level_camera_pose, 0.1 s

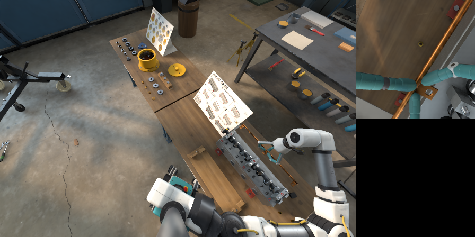R 536 845 183, 1 100 1, -85 1 -52, 12, tips 0 -6 164, 14 7 167, -15 7 167. Base. Camera 1008, -1 90 44, 100 1 0
R634711296501600501415501448012t500500500i500500500m500500500 B500500500

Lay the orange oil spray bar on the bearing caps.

R623704289501600500415500447016t500515491i470486478m530487478
